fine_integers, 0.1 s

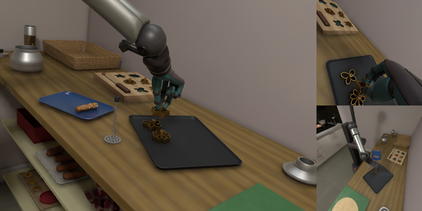R 558 -336 110, 6 2 -100, 96 27 7, 5, tips 15 36 124, 24 55 125, 6 56 126, -10 40 59, -21 40 53. Base. Camera -30 -936 412, 65 68 -34, 75 -64 15
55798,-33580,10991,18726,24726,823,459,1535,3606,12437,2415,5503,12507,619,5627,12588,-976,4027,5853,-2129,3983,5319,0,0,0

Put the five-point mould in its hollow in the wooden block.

58594,-26735,11298,18213,25164,966,0,1553,4778,12038,2309,5079,12411,573,4947,12286,-984,4110,5716,-2110,4054,5255,0,4,-1
